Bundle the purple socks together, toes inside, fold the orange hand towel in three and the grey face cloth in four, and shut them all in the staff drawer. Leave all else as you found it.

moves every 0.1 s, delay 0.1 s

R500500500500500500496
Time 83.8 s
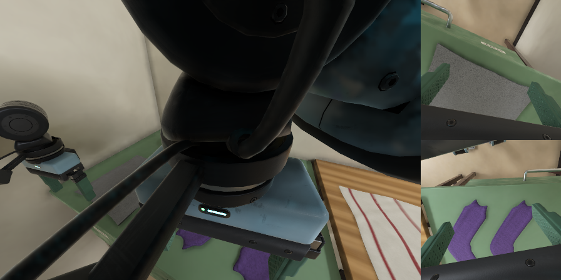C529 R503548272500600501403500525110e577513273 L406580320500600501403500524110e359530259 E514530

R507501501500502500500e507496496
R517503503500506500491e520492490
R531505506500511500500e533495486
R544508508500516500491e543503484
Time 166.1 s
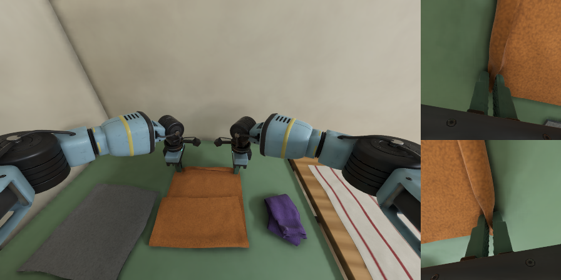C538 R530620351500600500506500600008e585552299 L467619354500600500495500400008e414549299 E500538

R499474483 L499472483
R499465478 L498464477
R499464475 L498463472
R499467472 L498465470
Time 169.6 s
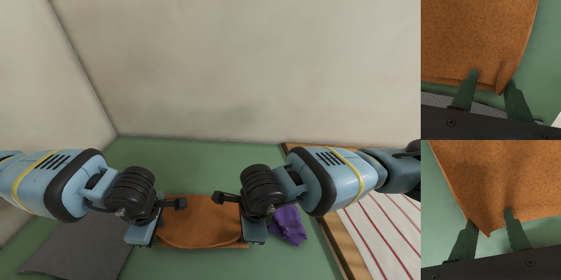C538 R526615291500600499506501600036e602548292 L463615290500600500494500400036e388544286 E500538

R499475478500503499500 L498475478500503500500
R499464486500506499503 L498465485500506500503e497477495
R499459499500508500500 L498460499500508500500
R498459510500509500503 L496459511500509501503
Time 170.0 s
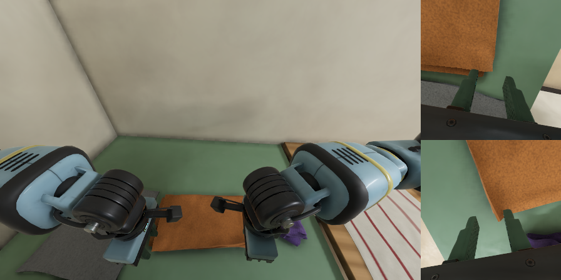C538 R525603283500600500512500599039e602540293 L462603282501600500488500401039e386535284 E500538

R495462522500509500500e498475498 L494462524499509501500
R493466532500508499504 L492466533499509500504
R493467537500508499500 L491468538500508500500
R493468537500508500505 L491469539500508500504
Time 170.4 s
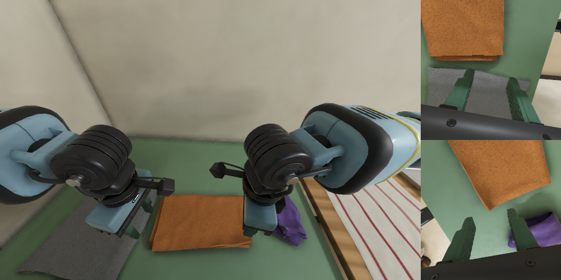C538 R523587294500600500525500597046e599531292 L460586293500600500475500403046e383530280 E500538

R493468536500508500500 L492469538500508500500e503488499
R494469534500508500500 L492470536501508500500
R495476526500506500500 L493477528501506501500
R497485517501504500500 L496486518500504501500
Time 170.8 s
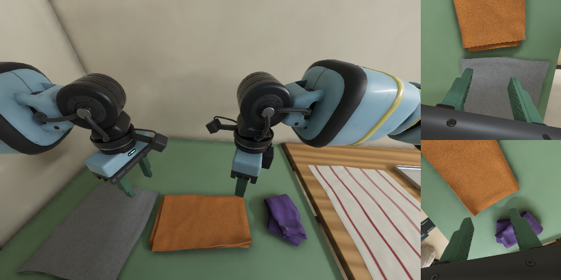C538 R521573309500600499536500593051e595526293 L456573309501600500464500407050e385526281 E500538

R498493509 L498493509
R500498503 L499497503501500500503
L500500500501500500500
hold
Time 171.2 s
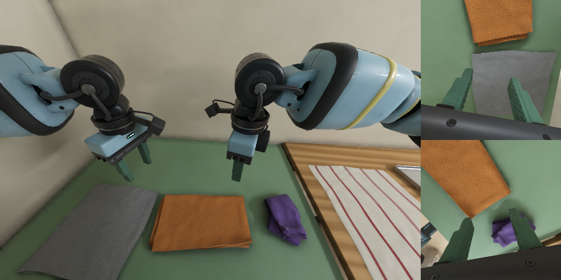C538 R520570312500600500538500592051e594525293 L455570313500600500462500408053e386525281 E500538

hold
hold
B499499504
B496498515
B491496532
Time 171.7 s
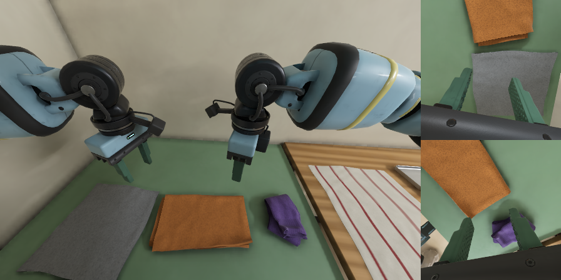C538 R520570312500600500538500592051e593525293 L455571312500600500461500408053e385525279 E500538

B487493547
B484491559
B482490566
B481490568
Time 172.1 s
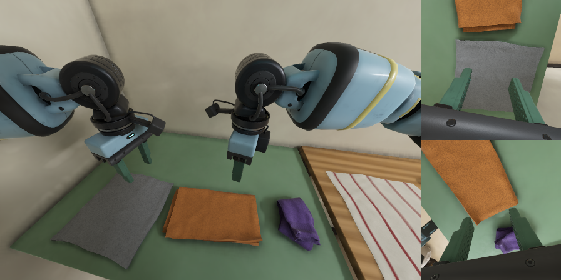C538 R520570312500600500538500592051e592525295 L455571312500600500461500408053e384525277 E500538

B482490566
B484491559
B487493549
B491495534
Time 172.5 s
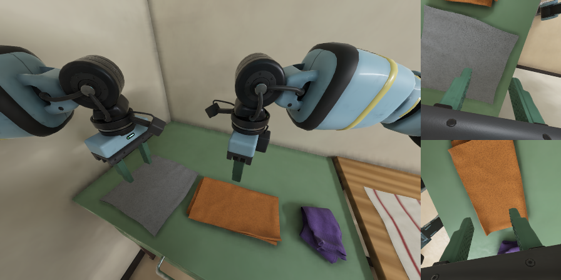C538 R520570312500600500538500592051e593525294 L455570313500600500461500408053e385525279 E500538

B495497518
hold
L500500501
hold
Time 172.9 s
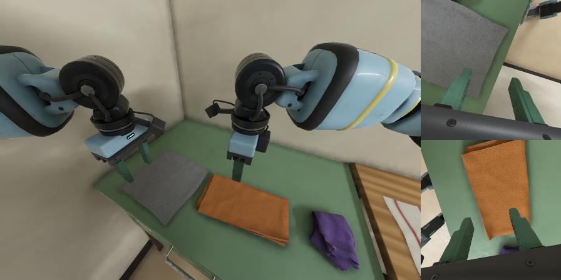C538 R520570312500600500538500592051e594525293 L455571312500600500461500408053e385525281 E500538

hold
hold
R496505506500501501500 L498504510501501501500
R491510513 L496510522501501502500
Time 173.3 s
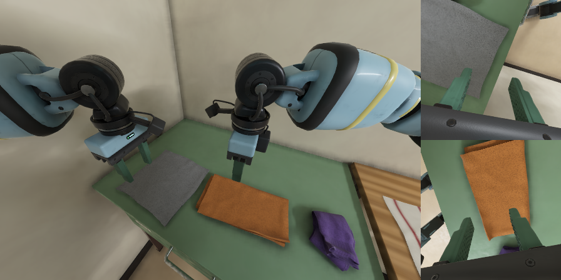C538 R520571312500600500538500592051e593525294 L455570313500600500461500408053e386525281 E500538

R485516520501502502500 L495517535501502504500
R481520525502503503500 L493520544502503505500
R480522527502503503500 L492521548503503505500
R480522528501503503500 L492521549503503505500e519507515
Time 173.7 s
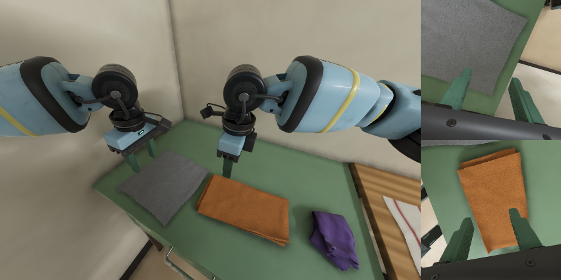C538 R513578321497600502542500591051e587530297 L452578329494600502458500409053e392529287 E500538

R480522528501503503500 L493522548503504506500e522505515
R479522528502503504500 L493522549504504506500
R480522527502503504500 L492521549504503506500
R480521528502503503500 L492520550504503505500
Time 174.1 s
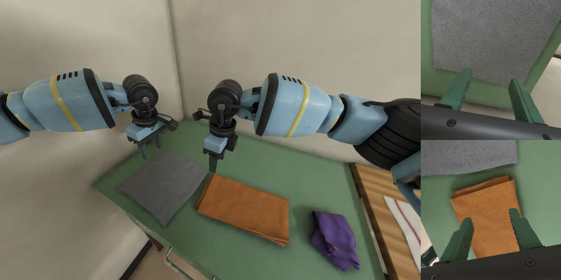C538 R505587333492600504546500589051e578536300 L449586349486599507454499411053e402532293 E500538

R480522528502504503500 L493522549503504505500
R479522527502504504500 L493522548503504505500
R481523525502503504500 L493522545504503506500
R484525522502503503500 L494524540504503506500
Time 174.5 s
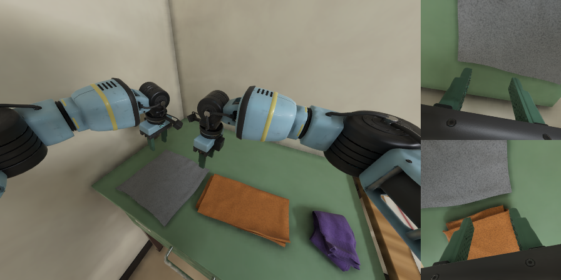C538 R496597345488599506550501586051e567543302 L446596370479597511450498414053e418539300 E500538

R489528515502502502500 L496528527503503504500
R494531508501502502500 L498531514502502502500
R497526503 L499527506502501501500
R499518501501501501500 L500518502
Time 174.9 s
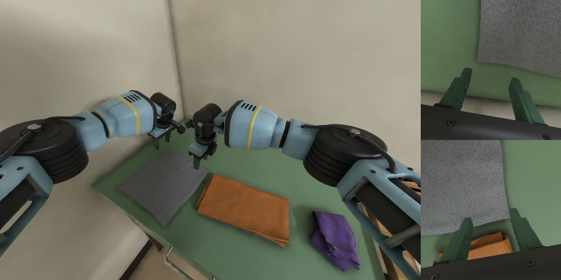C538 R492609350485599507553501585051e563550302 L444608379474595514447498415053e427547302 E500538

R500509500 L501508501501500501500
L501503500
hold
hold
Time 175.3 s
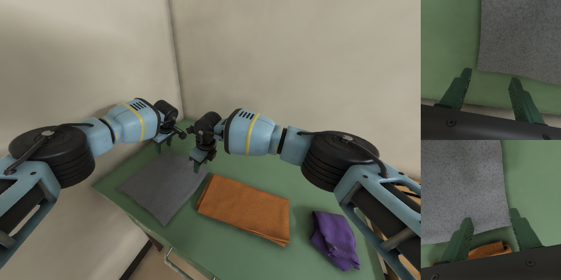C538 R492612351485598508553501585051e563551302 L444611380473595515447498415053e427548302 E500538

R500501500 L500501500
R504507502 L501507500
R508513503 L502514500
R508517503 L502517501
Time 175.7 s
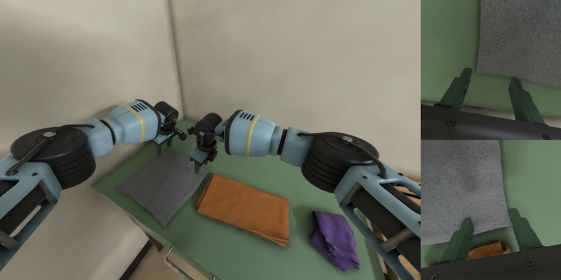C538 R494615351485599508554501584051e564553302 L444614380473595515447498415053e428550302 E500538

R504516502 L502516501
R501511501 L501511500
R500505500500500500491 L500506499500501500489
R499504498 L499505497
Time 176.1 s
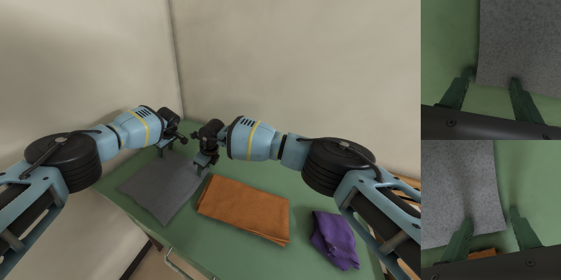C538 R495619352485598508553501585050e564555302 L445618380473595516447499415050e430552302 E500538

R498503497500500500481 L498504496500500499481
R497503496 L497504496
R498504497500500500490 L497504496500500499490
R497503495 L497504496
